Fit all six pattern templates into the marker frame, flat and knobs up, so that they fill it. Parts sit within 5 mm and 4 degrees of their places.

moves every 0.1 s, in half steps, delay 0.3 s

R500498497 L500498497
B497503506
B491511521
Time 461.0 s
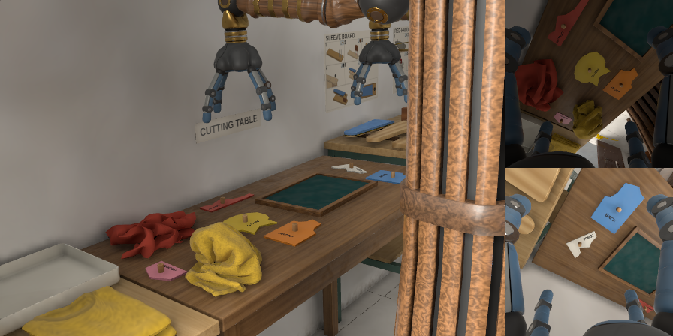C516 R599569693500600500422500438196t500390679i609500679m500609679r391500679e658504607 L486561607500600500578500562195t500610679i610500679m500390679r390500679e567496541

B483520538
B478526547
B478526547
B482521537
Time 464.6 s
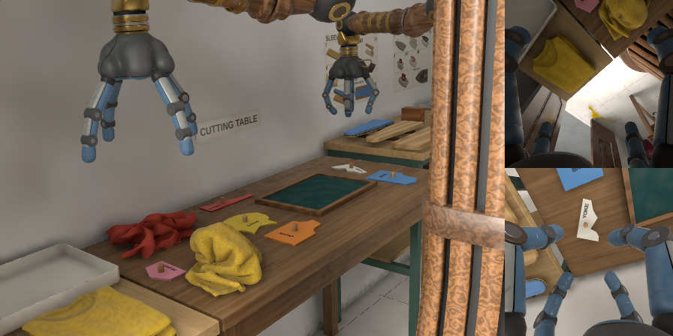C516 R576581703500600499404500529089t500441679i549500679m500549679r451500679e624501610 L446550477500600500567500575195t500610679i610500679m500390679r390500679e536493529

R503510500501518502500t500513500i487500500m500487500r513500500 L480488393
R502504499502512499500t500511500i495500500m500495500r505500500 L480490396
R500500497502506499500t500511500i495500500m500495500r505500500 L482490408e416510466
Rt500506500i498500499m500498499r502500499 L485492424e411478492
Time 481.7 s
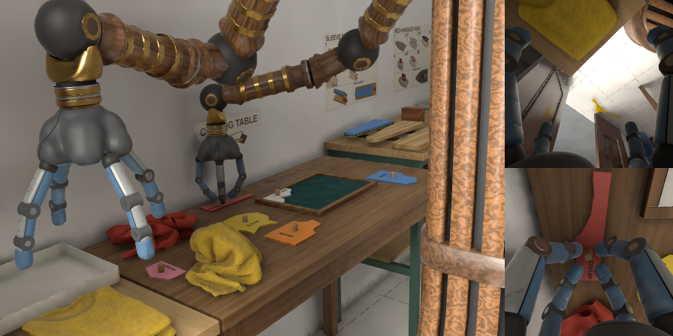C516 R467625628501600500507500400032t500474678i526500679m500525679r474500679e566525607 L437573432500600500566500575195t500610679i610500679m500390679r390500679e486521521

hold
Rt500504500i495500500m500495500r505500500
hold
Rt500504501i495500500m500494500r506500500
Rt500504501i494500500m500494500r506500500
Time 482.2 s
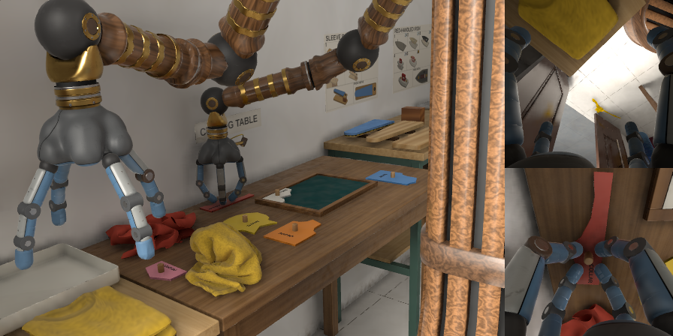C516 R467627628500600500507500400032t500474678i526500679m500525679r474500679e565526606 L437573432500600500566500575195t500610679i610500679m500390679r390500679e486521521

Rt500505500i495500500m500494500r506500500
Rt500506500i494500500m500494500r506500500
Rt500506499i494500499m500494499r507500499
Rt500506499i494500499m500494499r507500499
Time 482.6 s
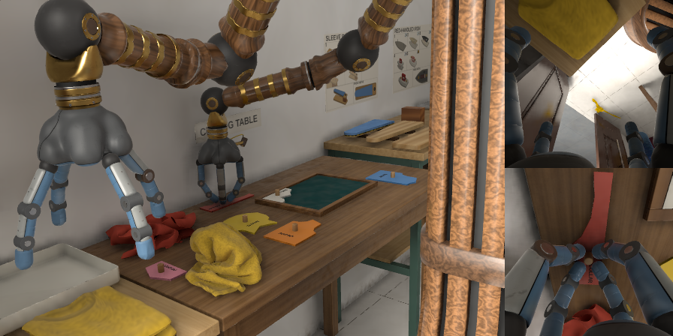C516 R467627628500600500507500400021t500479679i520500679m500519679r480500679e565526606 L437573432500600500566500575195t500610679i610500679m500390679r390500679e486521521

Rt500502499i498500499m500497499r503500499
Rt500506496i490500494m500490494r510500494
Rt500512492i483500489m500482488r518500488
Rt500515491i479500487m499478486r522500486
Rm499479487
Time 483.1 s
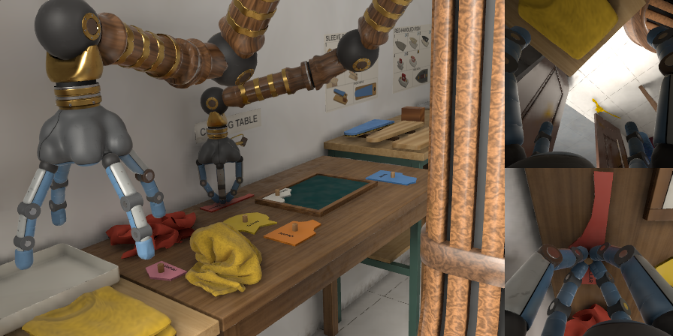C516 R467627628500600500507500400011t500485680i515500680m500514680r485500681e565526606 L437573432500600500566500575195t500610679i610500679m500390679r390500679e486521521

hold
R503494497
R502484499
R502470499
R503458497
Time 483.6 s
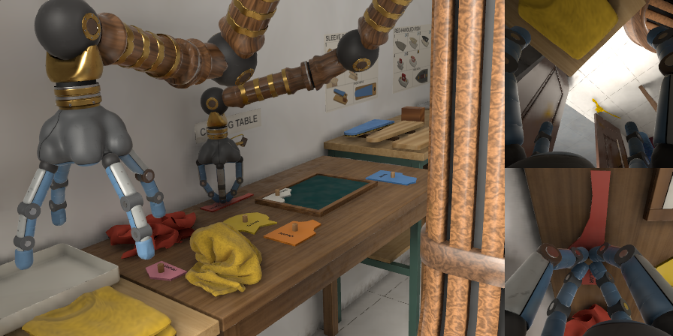C516 R467627628500600500507500400008t500486678i514500678m501513679r487500679e565526606 L437573432500600500566500575195t500610679i610500679m500390679r390500679e486521521

R506458495
R508466494
R508478494
hold
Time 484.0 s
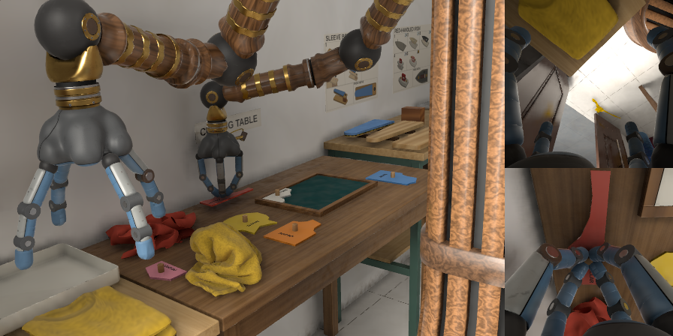C516 R468621627500600500507500400008t500486678i514500678m501513679r487500679e568526608 L437573432500600500566500575195t500610679i610500679m500390679r390500679e485521521

hold
hold
hold
R507496502500506500500
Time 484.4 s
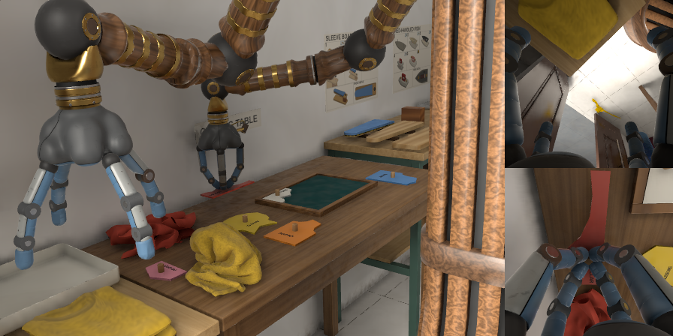C516 R469616626500600500507500400008t500486678i514500678m501513679r487500679e570526609 L437573432500600500566500575195t500610679i610500679m500390679r390500679e485521521

R512494505500514500500
R518492508500520500500
R522490510500526500500e515502503
R526488512500532500500
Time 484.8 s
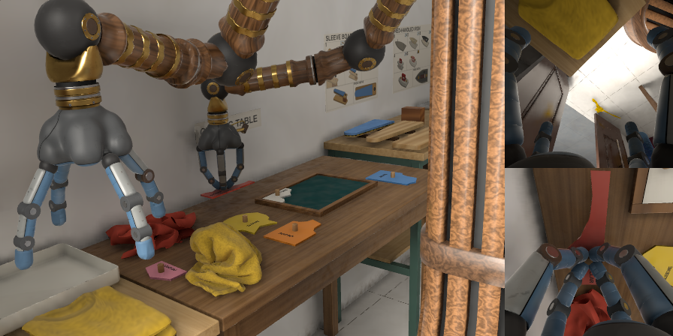C516 R469616627500600500505500400008t500486678i514500678m501513679r487500679e570526608 L437573432500600500566500575195t500610679i610500679m500390679r390500679e486521521

R529488515500534500500
R529490515500536500500
R529492512499536498500
R529490512500534500500
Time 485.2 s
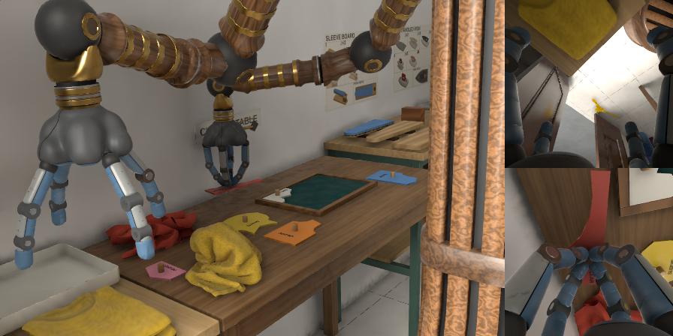C516 R473614629500600500485500401008t500486678i514500678m501513679r487500679e575528608 L437573432500600500566500575195t500610679i610500679m500390679r390500679e485521521

R531490515500536500500
R530492514500536500500
R529492515502534499500
R527492514499534498500
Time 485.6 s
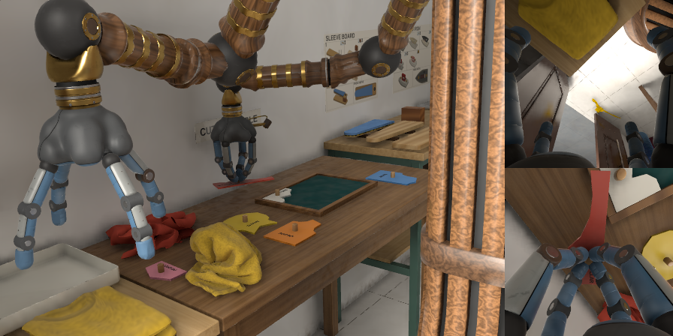C516 R480612633500600500458500409008t500486678i514500678m501513679r487500679e581531607 L437573432500600500566500575195t500610679i610500679m500390679r390500679e486521521

R529492515499536498500
R530492514502536499500
R530494514502536499500e515506493
R529494515500536500500e513504497
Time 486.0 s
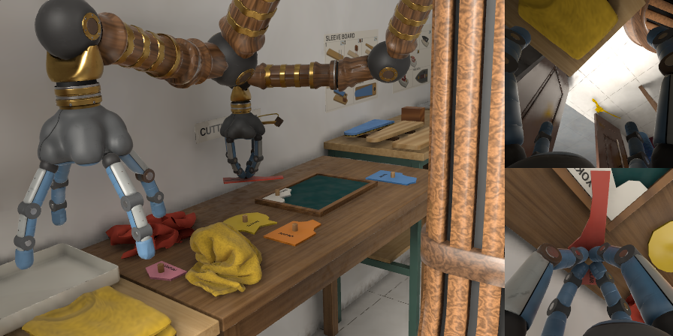C516 R486611636500600500435499424008t500486678i514500678m501513679r487500679e585534604 L437573432500600500566500575195t500610679i610500679m500390679r390500679e486521521

R530494514500534500500
R530496514500534500500
R529496515500536500500
R530496514500536497500
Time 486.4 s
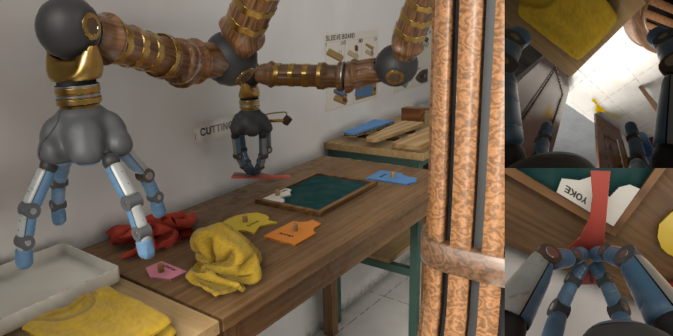C516 R492610640500600500416500446008t500486678i514500678m501513679r487500679e590537601 L437573432500600500566500575195t500610679i610500679m500390679r390500679e486521521

R530496514500534497500
R529498515500534500500
R529498515500536500500
R530498514500536500500
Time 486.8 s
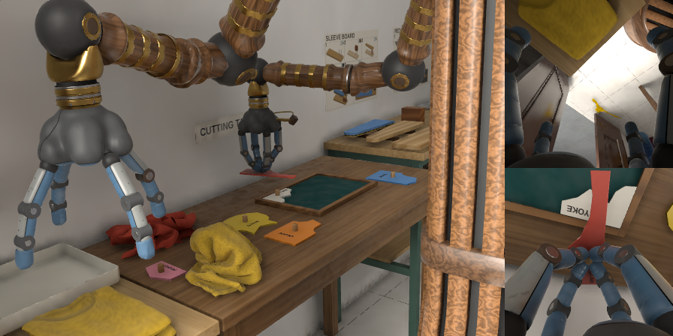C516 R499609644500600500404500471008t500486678i514500678m501513679r487500679e593539598 L437573432500600500566500575195t500610679i610500679m500390679r390500679e486521521

R530498514502536499500i480501488r521499487
R530500514502536499500
R529500515500534500500
R529500515500534500500
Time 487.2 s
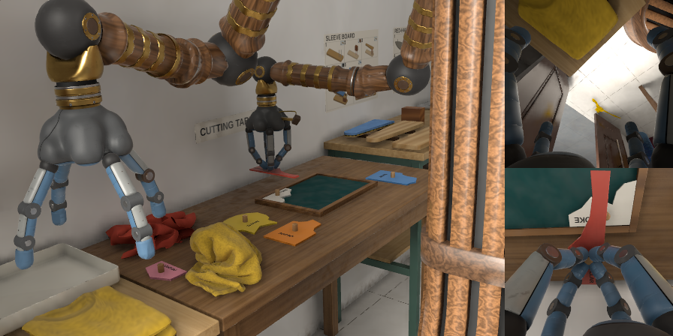C516 R505609647500600499400500498008t500486678i514500678m501513679r487500679e595542594 L437573432500600500566500575195t500610679i610500679m500390679r390500679e486521521

R530500514502536499500
R530502514502536499500e507502496
R529502512500534500500
R530502514500534500500
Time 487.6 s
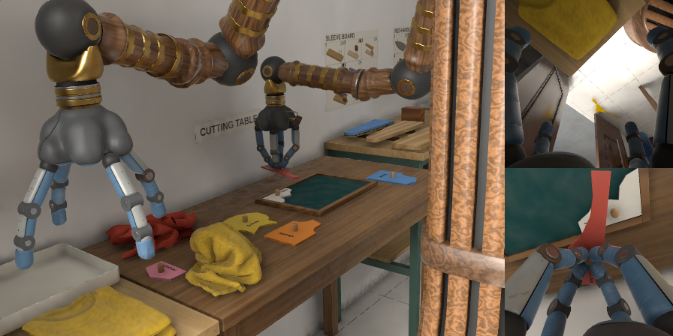C516 R512610651500600499403500525008t500486678i514500678m501513679r487500679e597544591 L437573432500600500566500575195t500610679i610500679m500390679r390500679e486521521

R530504514500536500500
R529504515502536499500
R527504514502536499500
R529504515500536500500
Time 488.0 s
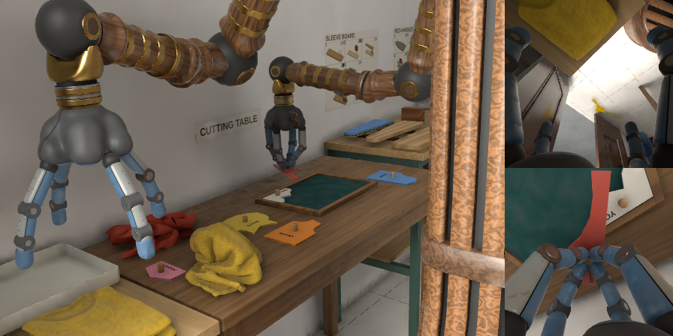C516 R518610654500600500414500551008t500486678i514500678m501513679r487500679e599546588 L437573432500600500566500575195t500610679i610500679m500390679r390500679e486521521

R530504514500534500500
R529506512502534499500
R527506514502536499500
R527506514500536500500
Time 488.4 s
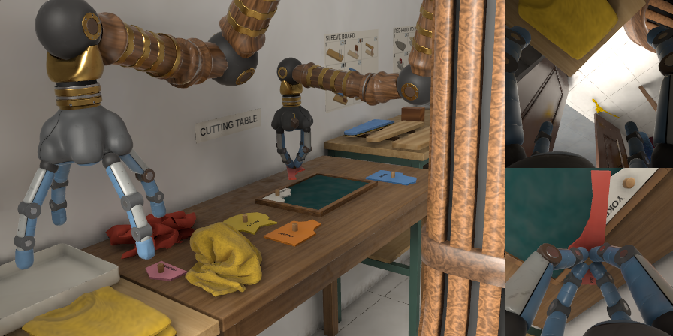C516 R524612658500600500432500573008t500486678i514500678m501513679r487500679e600547586 L437573432500600500566500575195t500610679i610500679m500390679r390500679e486521521

R527506514500534500500
R527508514500534500500
R527508514502534499500
R526506512502532499500
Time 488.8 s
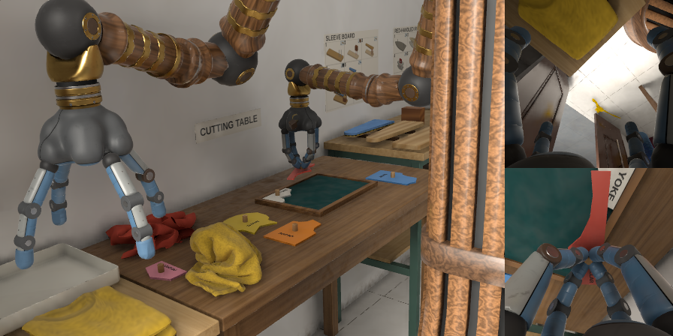C516 R530614662500600500455500589008t500486678i514500678m501513679r487500679e600548584 L437573432500600500566500575195t500610679i610500679m500390679r390500679e486521521

R521504509500526500500e505498506
R515502505500518500500
R511500504500512500500
R506500500
